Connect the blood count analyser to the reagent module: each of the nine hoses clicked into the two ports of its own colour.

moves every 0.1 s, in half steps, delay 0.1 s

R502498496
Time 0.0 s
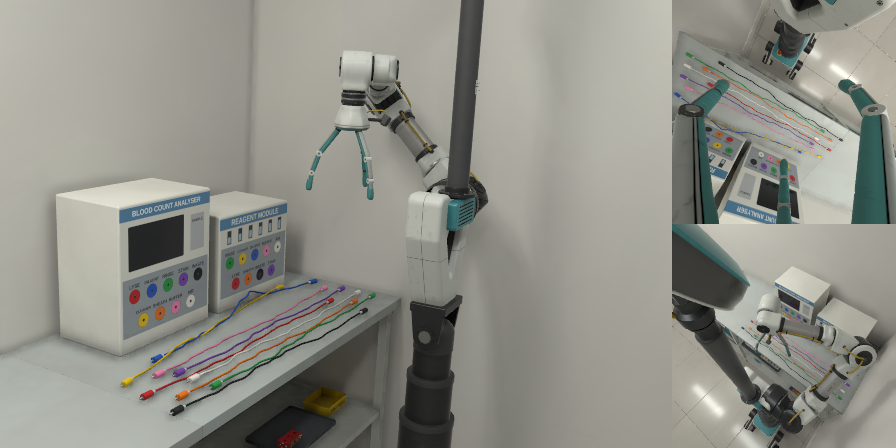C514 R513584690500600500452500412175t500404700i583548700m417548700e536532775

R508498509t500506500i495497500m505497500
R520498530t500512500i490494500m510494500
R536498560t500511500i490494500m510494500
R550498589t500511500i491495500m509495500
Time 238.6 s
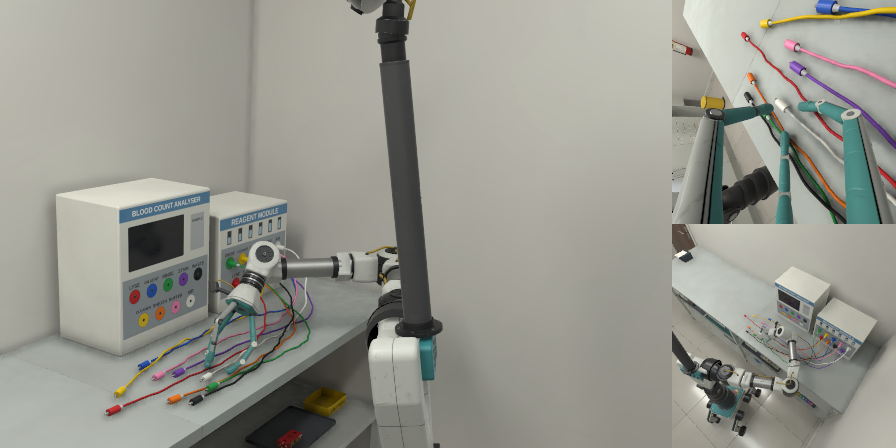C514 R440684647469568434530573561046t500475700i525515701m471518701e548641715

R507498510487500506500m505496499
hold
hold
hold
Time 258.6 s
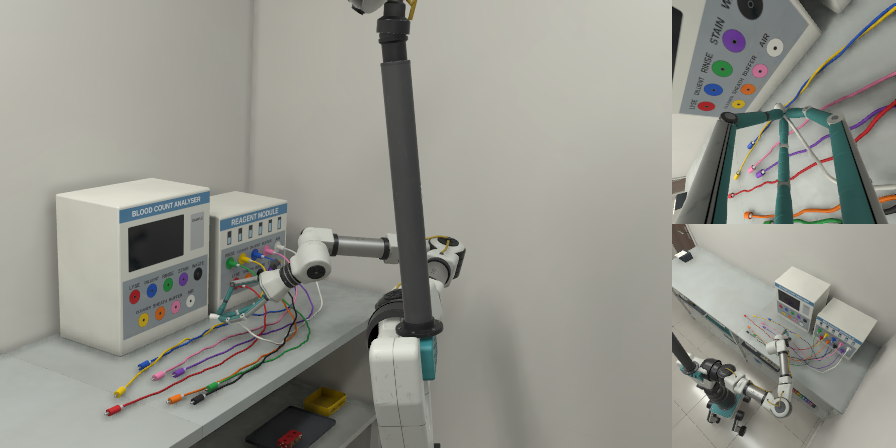C514 R436672696422559522556581482004t500493699i508505700m492505699e577630709

R472492559499550503500
R467496558501538502500
R463498553
R467500544
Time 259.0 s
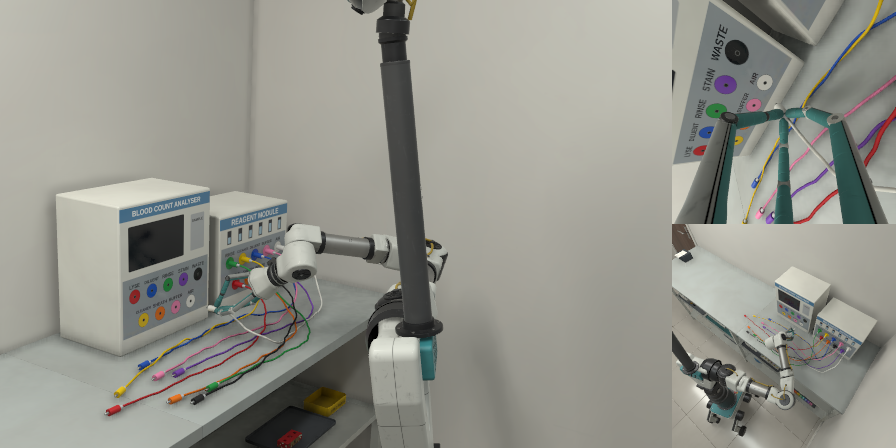C514 R431672707428558539550581470004t500493699i508505700m492505699e566634712

R471500532
R478498517
R486498507
R494496502
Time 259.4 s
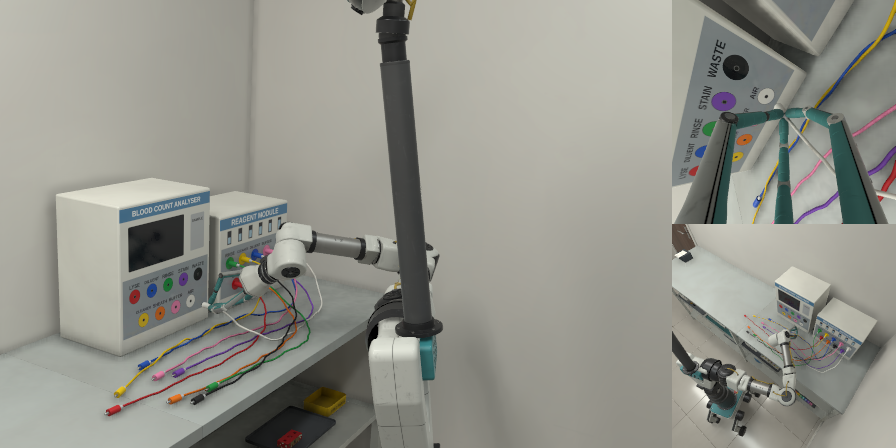C514 R427672712429558540550581470004t500493699i508505700m492505699e563635713

hold
hold
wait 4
R487496502498502501500
R472494504497502502500
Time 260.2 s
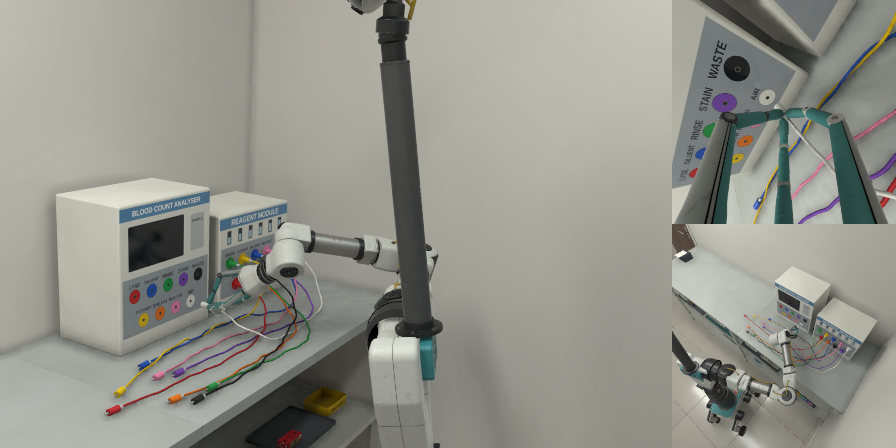C514 R427672712429558540549582470004t500493699i508505700m492505699e562635713

R465496509
R468496509
R479496509
R487496506
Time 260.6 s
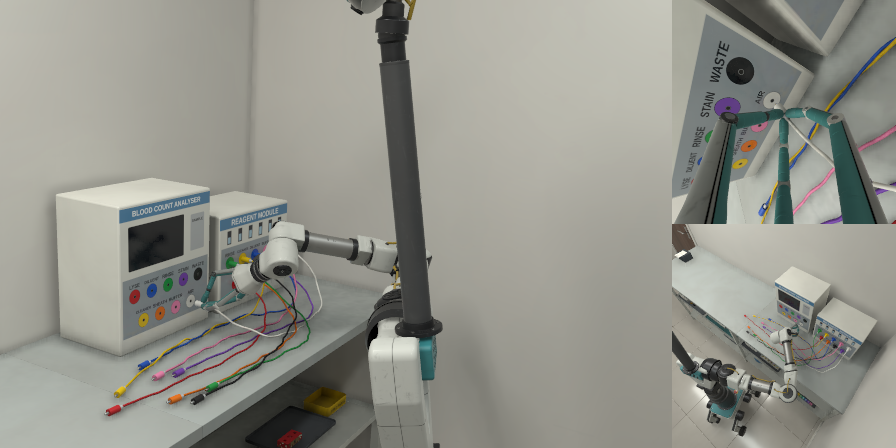C514 R421672714429558539549581468004t500493699i508505700m492505699e557637714

R491496504
R492496503
R486494504
R482494509
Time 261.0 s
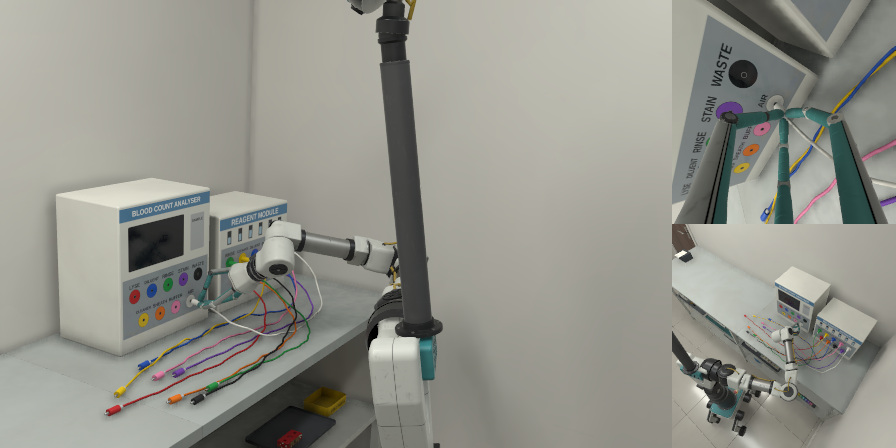C514 R420672715429558539549581468004t500494699i508505700m492505699e556637714

R476492514
R472492516
R471492517
R472492519i486487494
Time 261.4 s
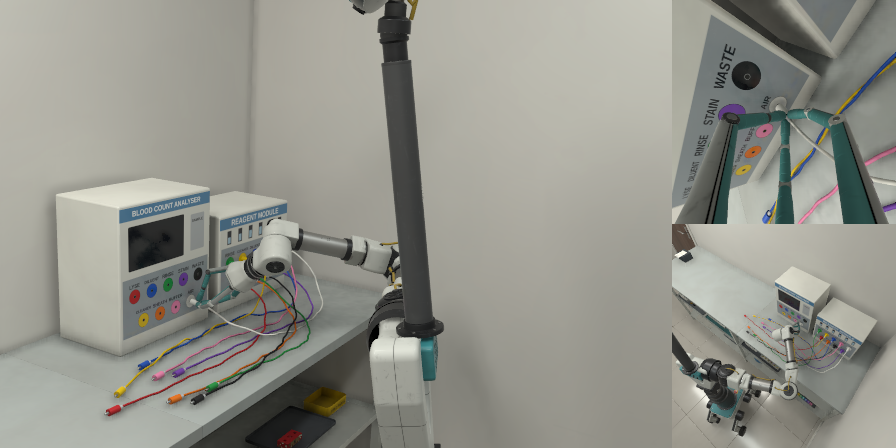C514 R418671716429559539549581468004t500498697i507509700m491508699e554638714

R475494519
R481498515
R493502504t500502499i486485494m513487494
R502506496m514486494
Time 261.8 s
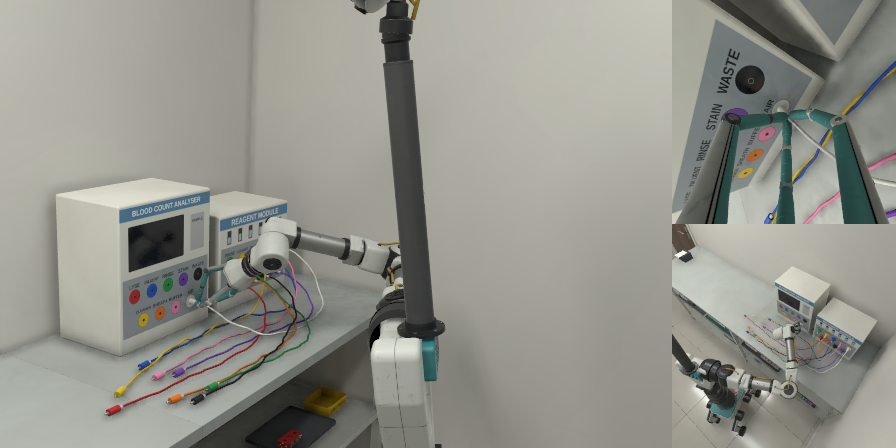C514 R417670717429559539550580468006t500501696i508511699m492511699e552639714

R507508493
R511506491
hold
Rt500502500i490493496m508494497
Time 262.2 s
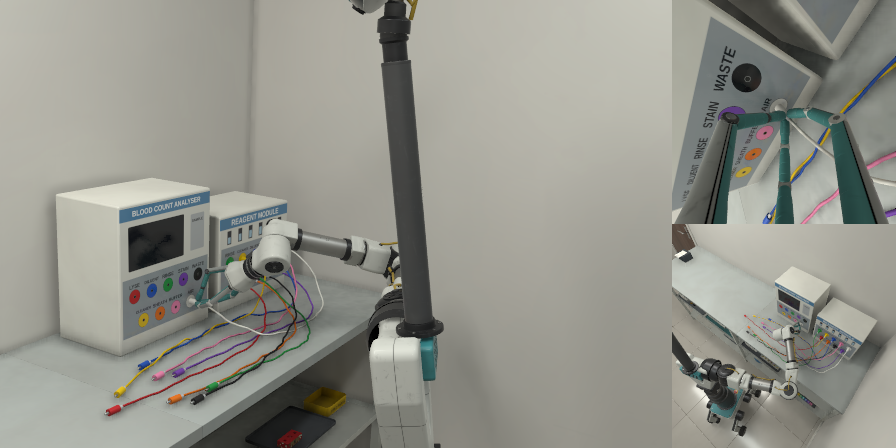C514 R418672716429558539549581468003t500496697i508505699m492505699e554638714

hold
hold
hold
R503500493
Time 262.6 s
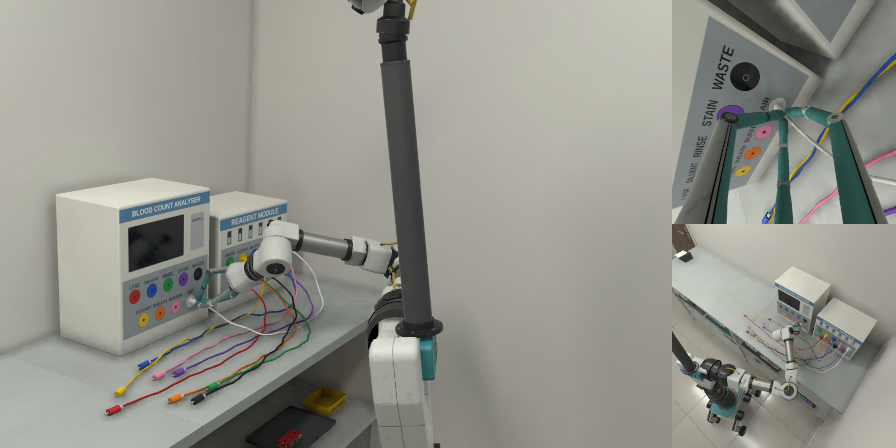C514 R418672716429558540548582468002t500494698i508503699m492503699e555638714

R504500492
R507500493
Ri491497497
R506500494
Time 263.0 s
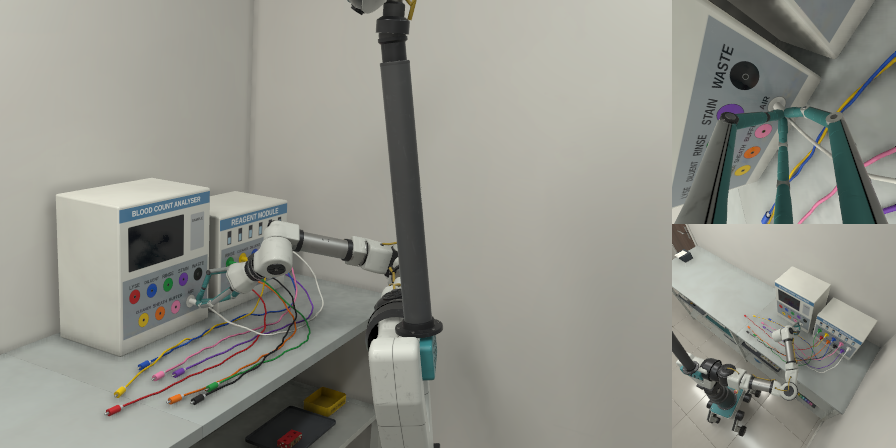C514 R419672716428558540548582468000t500494698i507501699m493502698e555638714

R504500495500500500500t500505499
Rt500506498i491497496m508498497
Rt500505498i492498497m507498497
Rt500497501i496500501m503500501
Ri500503501
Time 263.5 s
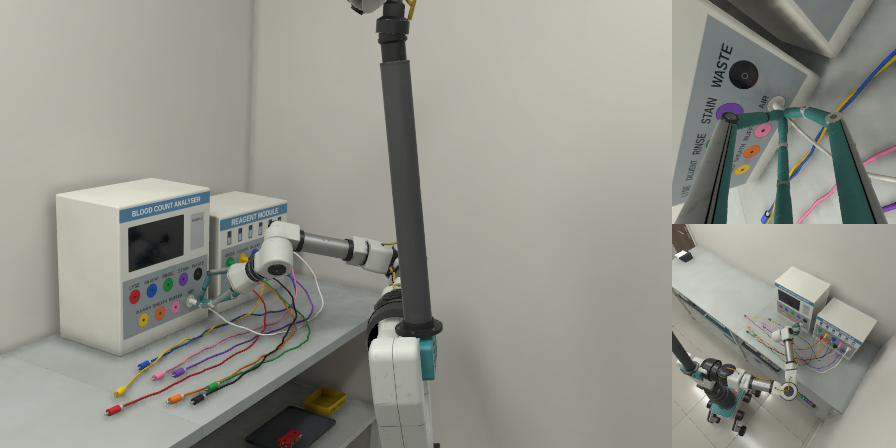C514 R419672715428557540548582468000t500495698i507501699m494502698e555638714

R502498496
Rm505499500
Rm506499500
R499498498t500495500i504506500m494506500
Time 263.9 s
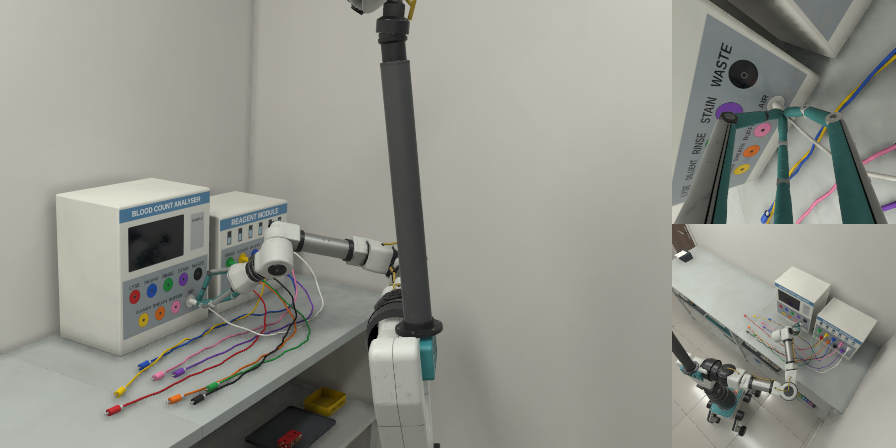C514 R419672715428558540548582468002t500491699i508502700m494501700e555638714

R494496502t500490500i509510500m487511499
R496490501t500486500i515513499m479515498
R507480493t500489500i511507500m487508499
R522472478500496500500i505501500m496502500
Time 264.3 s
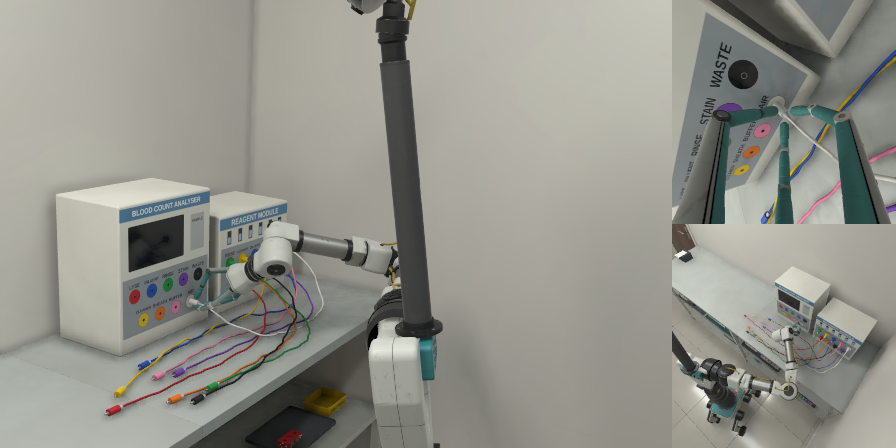C514 R418672716429558539548582468035t500478700i520513699m479513699e555638714

R535468462500490500500m501498501
R539468447502480499500
R541474432502466499500
R539480421502458499500e573484487
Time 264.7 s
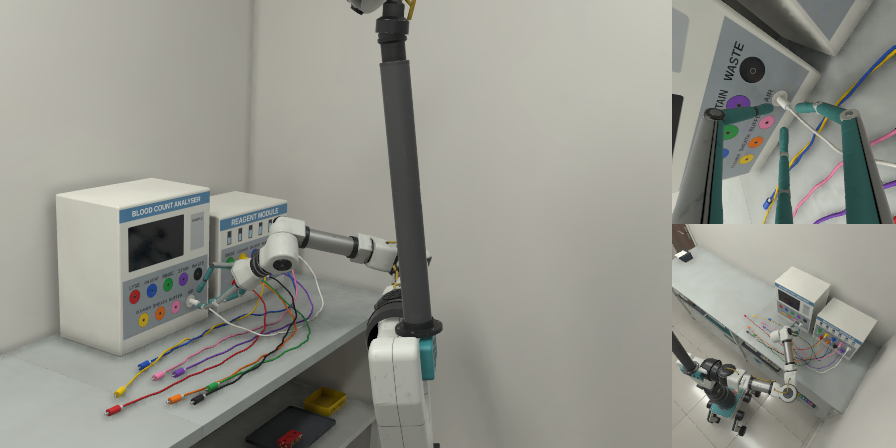C514 R423667710426558535550582472038t500475699i523513699m478513699e561635713

R537488415502452499500e574484484
R535492412500450500500
R530498412502450499500
R528500412500450500500
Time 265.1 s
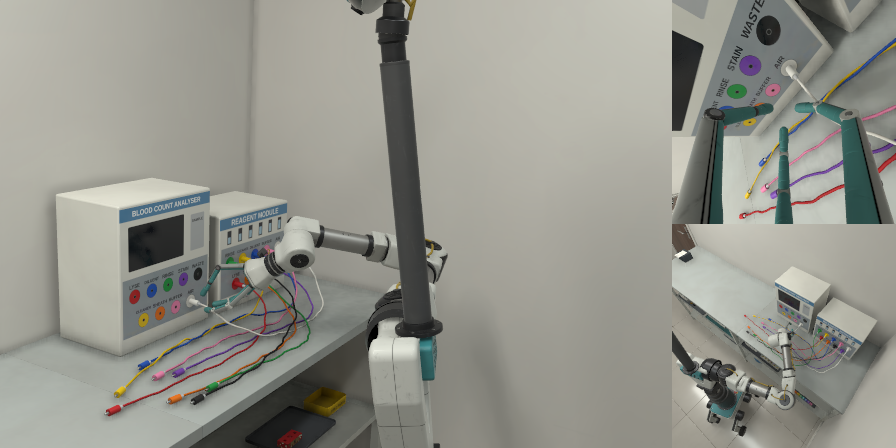C514 R428666695420558515557581487038t500475699i522513699m478513700e572633711

R525502411502450499500
R523504412500450500500
R522506411502450499500
R521506409500450500500
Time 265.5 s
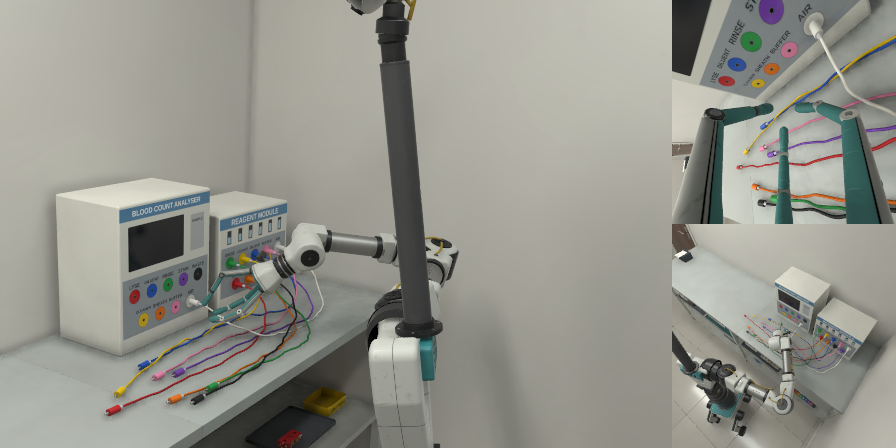C514 R432667680419559494559581503038t500475699i522513699m478513700e576631709

R518506408502450499500
R518508408502450499500
R516510410502450499500
R516512410500450500500
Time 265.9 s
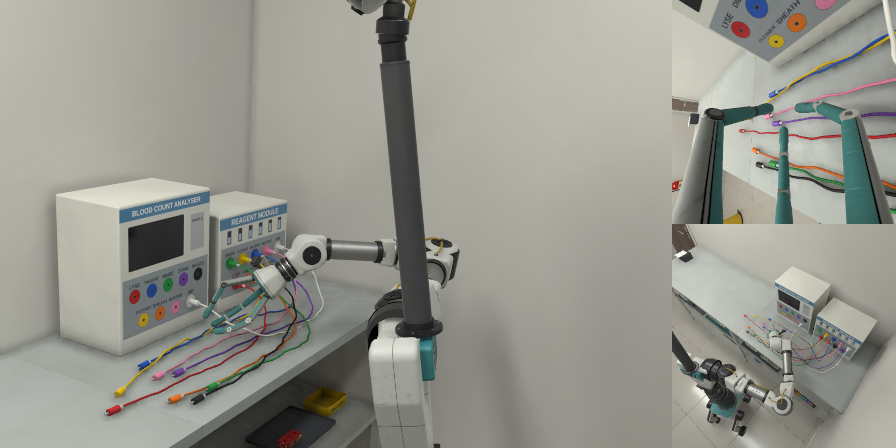C514 R435668666423559475557581518038t500475699i522513699m478513700e576632709

R516512410500450500500
R514512409500450500500
R513514407502450499500
R511516408502452499500
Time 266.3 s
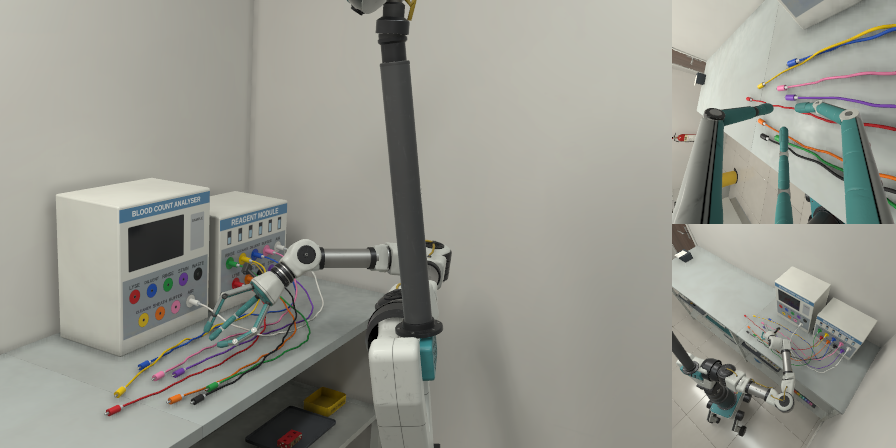C514 R438671651433560455550580533038t500475699i522513699m478513700e571634711

R511520408502452499500
R508524408502452499500
R504530408502450499500
R501534415502460499500
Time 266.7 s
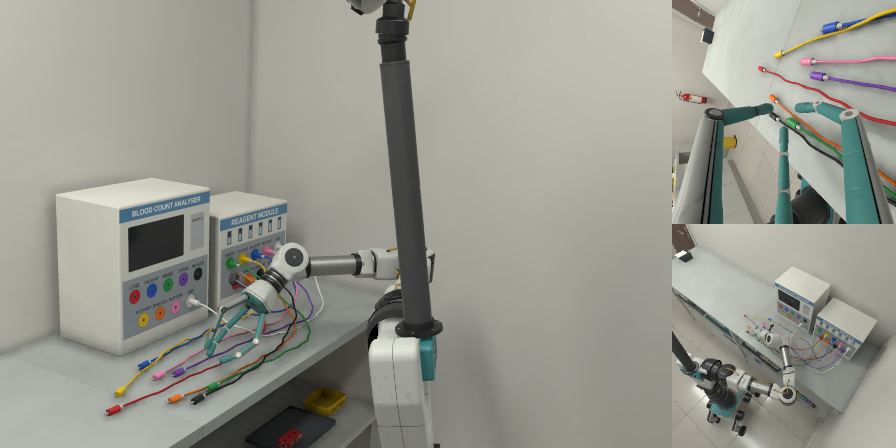C514 R441675633450561438538579547038t500475699i522513699m478513700e556639714

R499538426500474500500
R498536443
R497526463
R498516479
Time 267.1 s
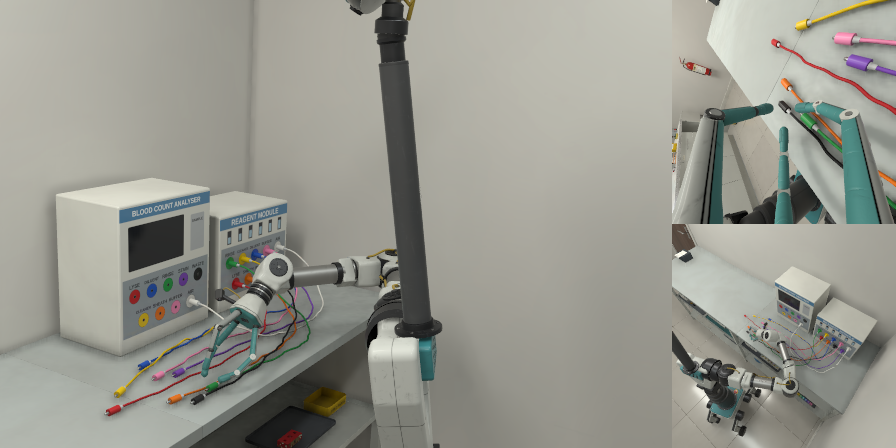C514 R441681622460561432531579553038t500475699i522513699m478513700e547643715

hold
hold
hold
hold
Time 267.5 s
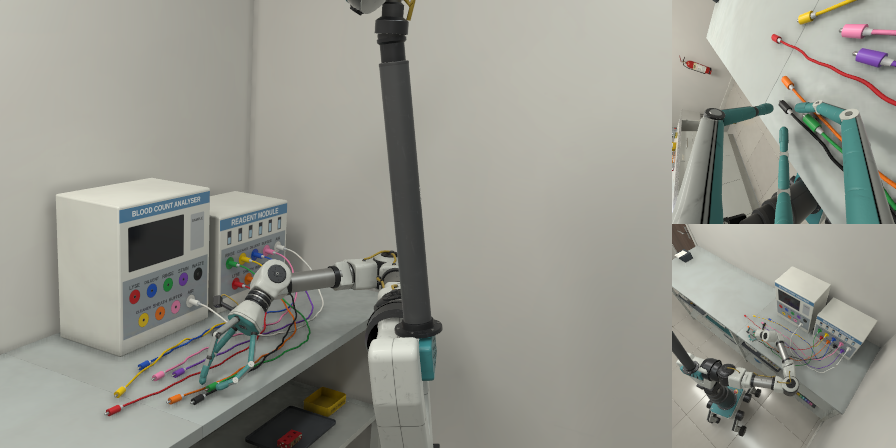C514 R441682620460561432531579553038t500475699i522513699m478513700e546644715

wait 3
R493510486t500506500i496498500m505497500
R488522475502500499500t500510500i491495500m509495500
R487530473t500503499i496498499m505498499
R490528478t500507498i490494497m510494497
R497522488t500503500i497499500m502499500
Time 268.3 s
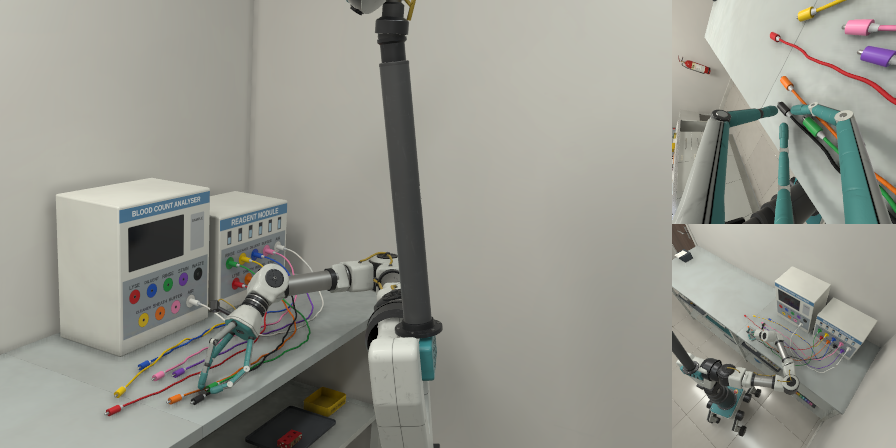C514 R439686617460561432531579553023t500482699i516509699m485509699e542646715

R499516491t500501500i499499500m501499500
R499510491t500505499i495497499m506497499
R496504491t500500501i500500501m501500500
R498500489t500503499i496498499m504498499e492496498
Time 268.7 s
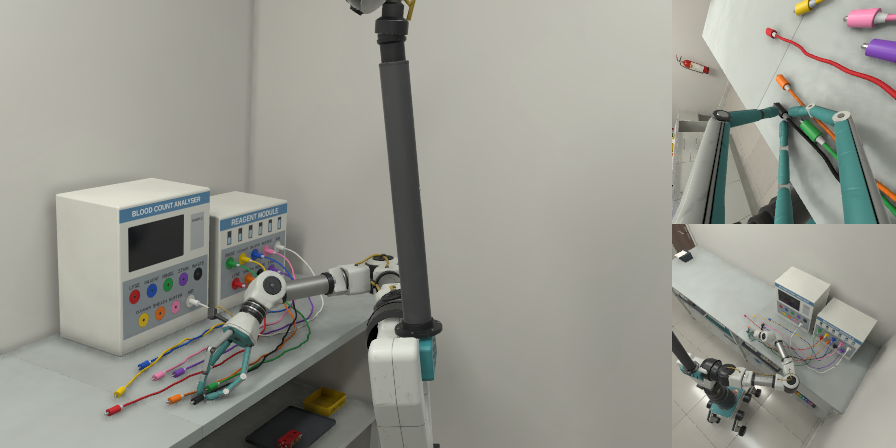C514 R438689616460562432531579553013t500486698i511506698m489506698e541646714

R498498489t500497501i503502502m496502502
R501498494i504503502
R503498498m496503501
Rm497502501
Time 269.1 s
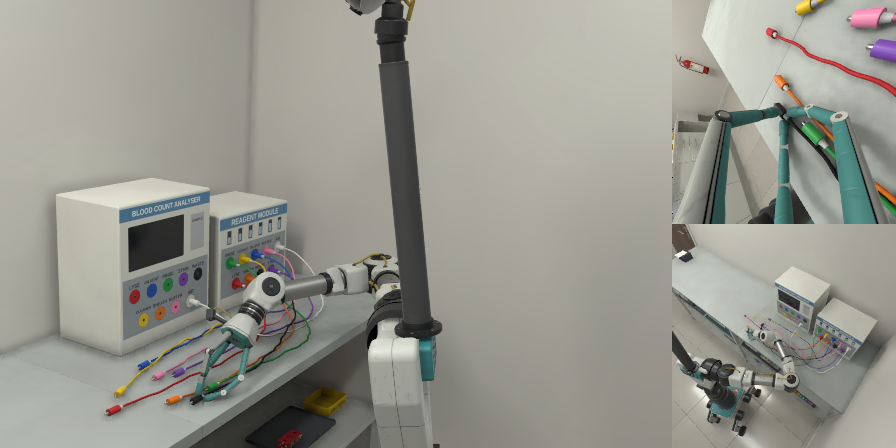C514 R438689615460562432531579553014t500485699i512506699m489506699e540646715

Ri503503501m497503501
R502500499i503504501
Rm497503501
hold
Rm497504501
Rt500504501i496500501m503499501
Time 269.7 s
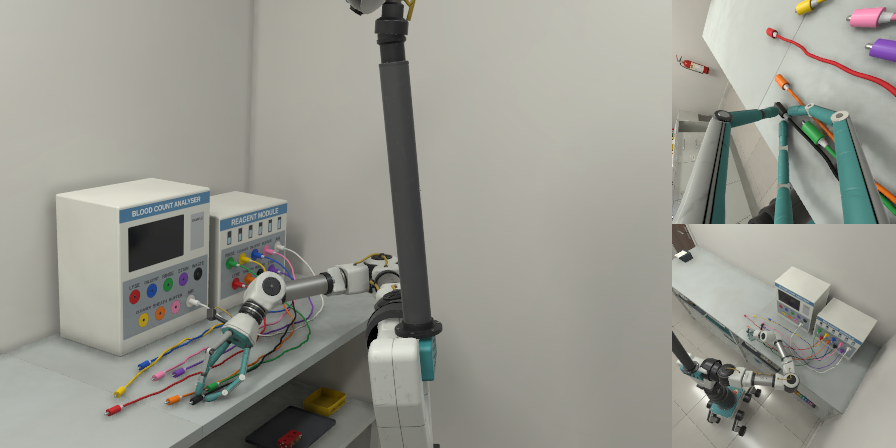C514 R438689616460561432531579553016t500485699i513506699m487506699e541646714

R502504499t500504500i496499500m504499500
Rt500505500i495499500m505499500
R501504497t500501500i495498500m505498500
Ri499501500m504499500
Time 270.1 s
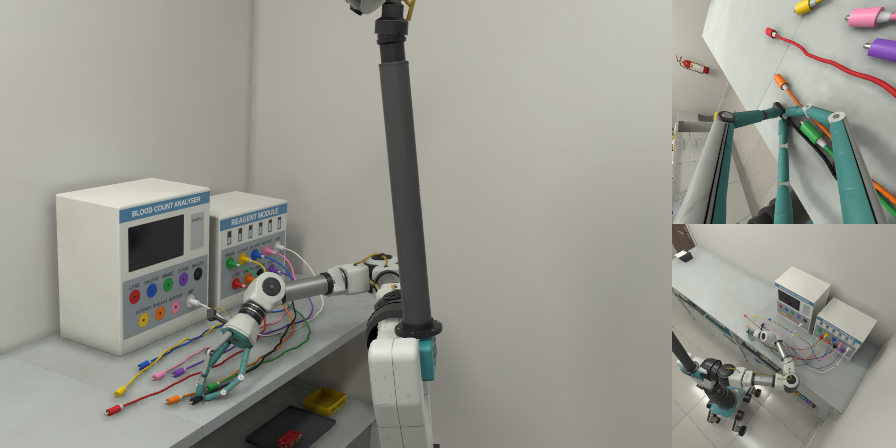C514 R438689616460561432531579553009t500488700i510504700m491504700e541646715

Rt500505499i496499499m504499499
Rt500510497i490497496m509497496
Ri489496496m509496496
hold
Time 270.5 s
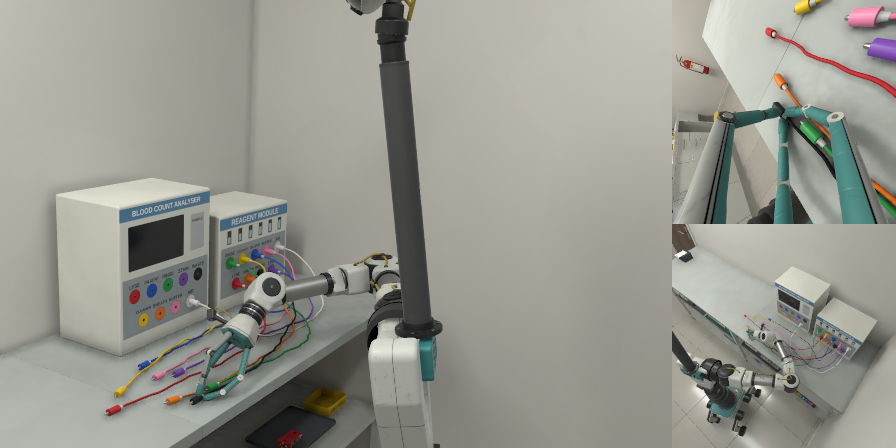C514 R438689616460561432531579553007t500489700i509503699m492503699e541646715

R502498496t500509497
R502496496
R502492496
R503482498t500510497i489496496m510496496
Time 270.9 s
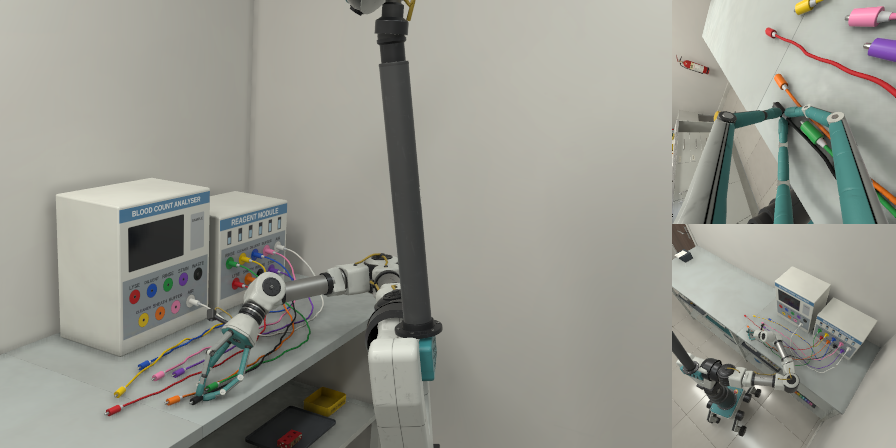C514 R438689616460561432531579553006t500490700i509503699m492503699e541646715

R504466499t500510496i488494495m511495495
R506454506t500510497i487493495m513493495
R507448507t500510496i485492494m514492494
R507458507
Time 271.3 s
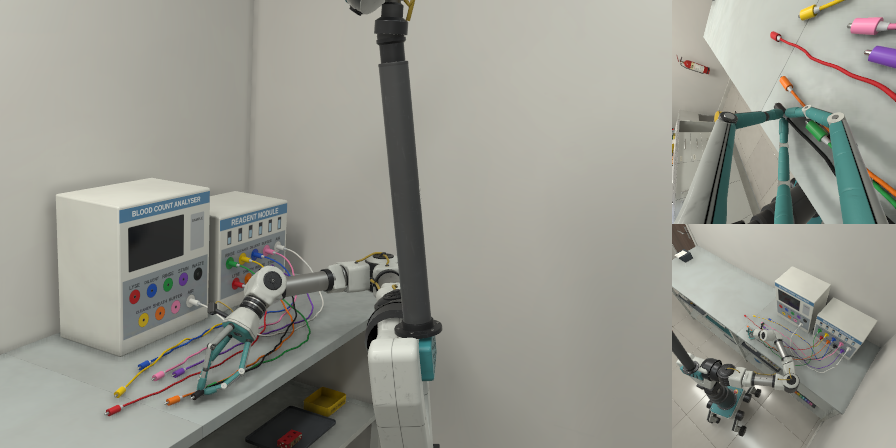C514 R438685617460562432531579553004t500492699i508504699m492504699e541645715

R505472504
hold
hold
hold
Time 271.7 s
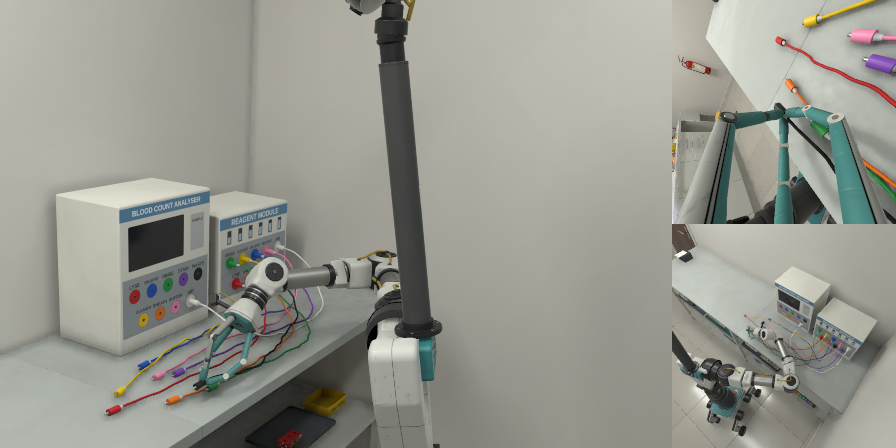C514 R439680618460562432531579553004t500493698i508504699m492504699e542644715

hold
R512488507501508502500
R521480520501516502500
R529468543501530502500
R531462564501540502500
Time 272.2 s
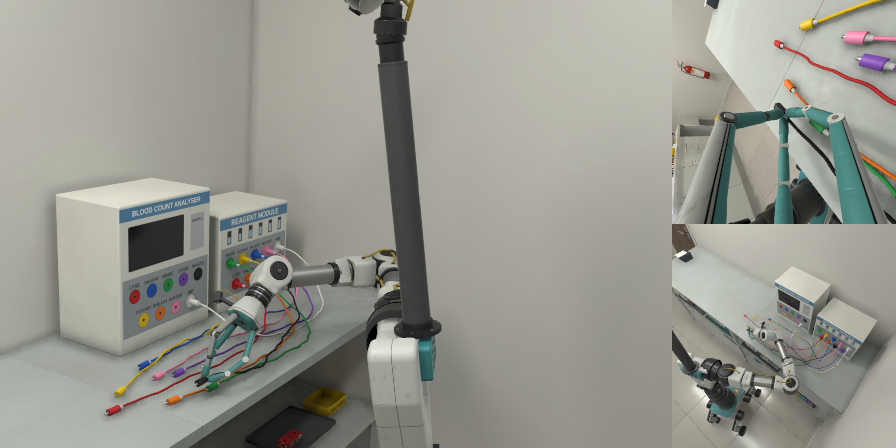C514 R441678621455562435535579551004t500493698i508504699m492504699e549642715

R525462580499546503500
R518462589499548503500
R512466590498550501500
R508468591498550501500
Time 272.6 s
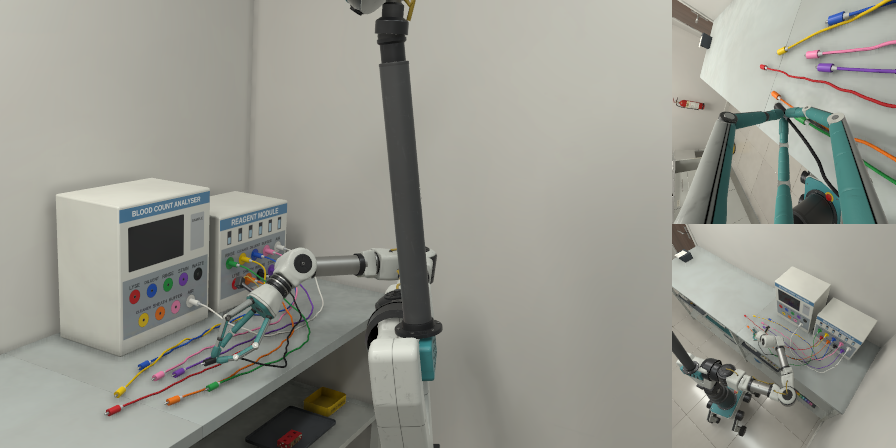C514 R443673634441561447544579542004t500493698i508504699m492504699e563638713

R507468589499550503500e583482476
R505468590499550503500
R504468592501550502500
R501472591501550502500
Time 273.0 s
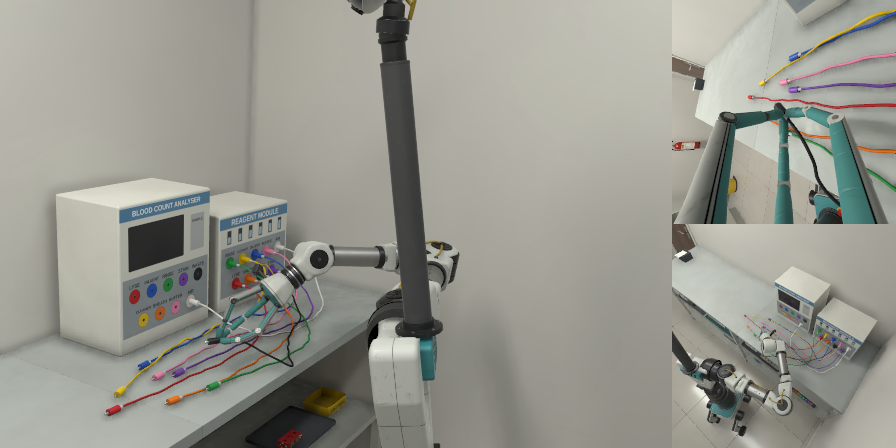C514 R443668652426559468554580525004t500493698i508505699m492504699e578633709

R499472592501550502500
R498472590499550503500
R496470592499550503500
R495472590499552503500
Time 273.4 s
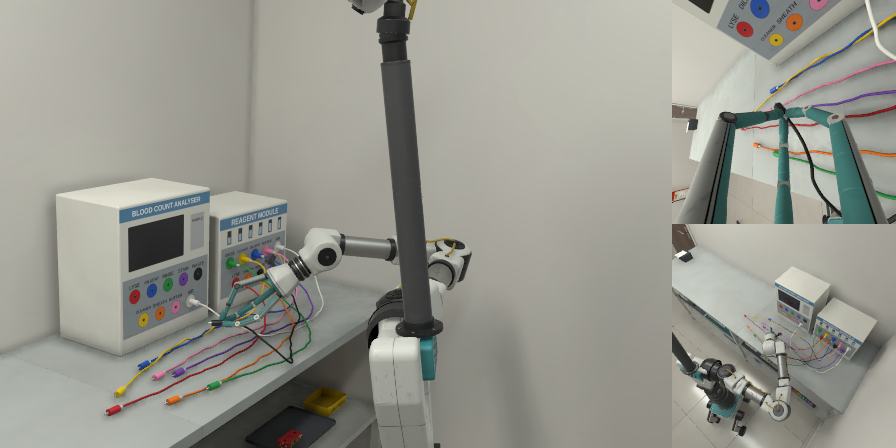C514 R442663669420559489558581509004t500493698i508505699m492504699e584630706

R494472591501552502500e498498501
R491472590501552502500
R489472592499550503500
R486474591499550503500
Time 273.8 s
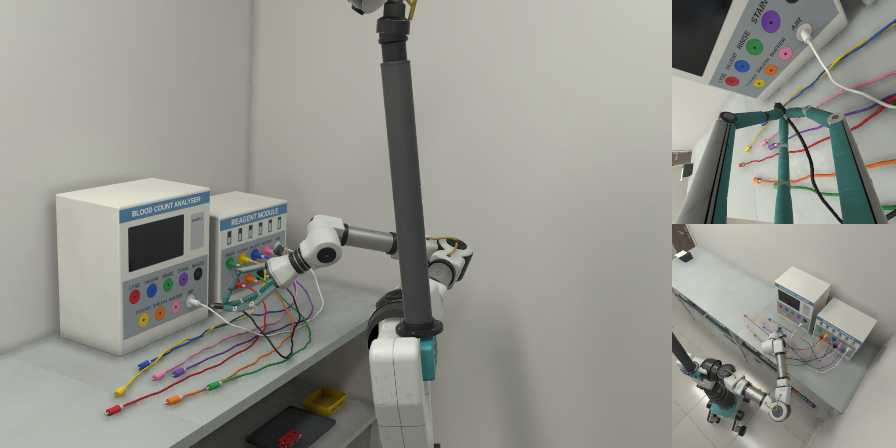C514 R441659686419558512557582493004t500493698i508505699m492504699e582630707

R484474590501550504500
R479474591502550503500
R472476595501544502500
R466478600501536502500
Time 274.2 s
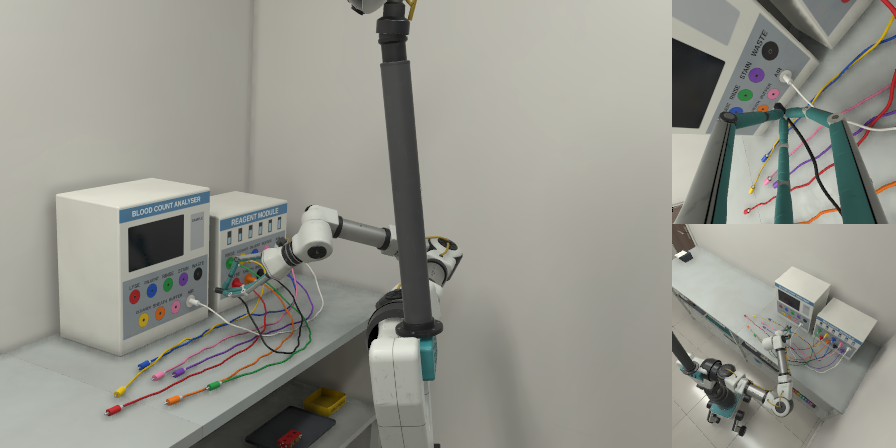C514 R438656703424557533552583478004t500493698i508505699m492504699e574631710

R461482589
R459488571501512502500
R467492544
R477496523
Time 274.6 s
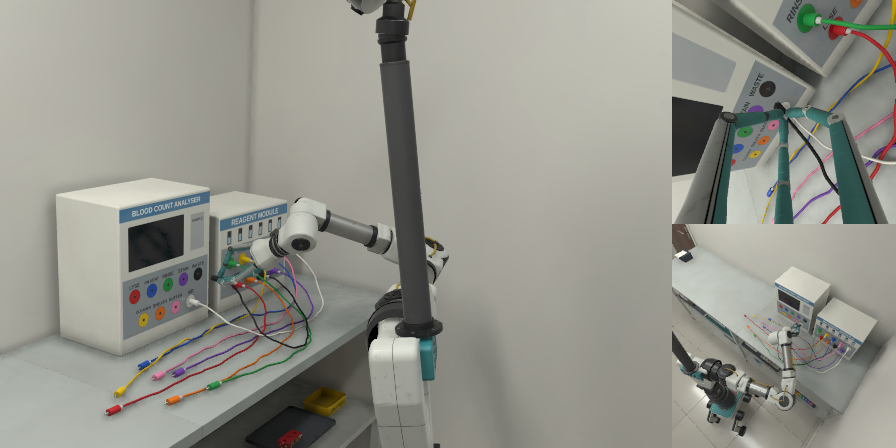C514 R431654716428556540549583473004t500493698i508505699m492504699e567633712

R488496508
hold
hold
hold
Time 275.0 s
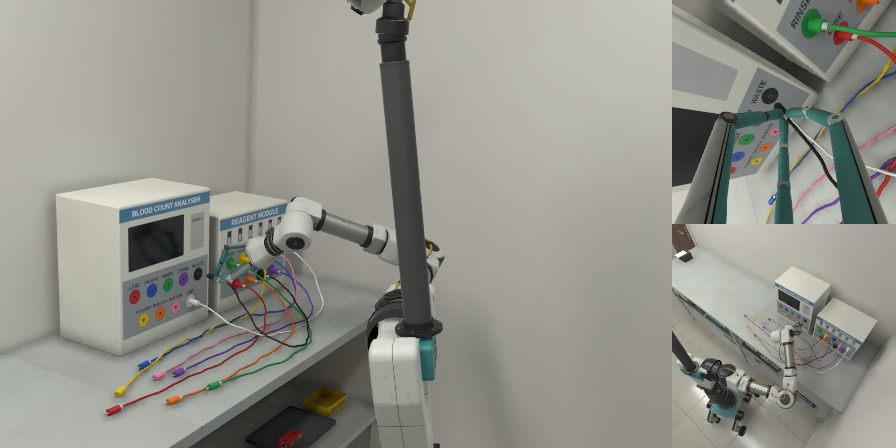C514 R430654718428556541549583473004t500493698i508505699m492504699e565634712

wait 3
R489498505499500498500
R476500511499498496500
R470500516
R471500514
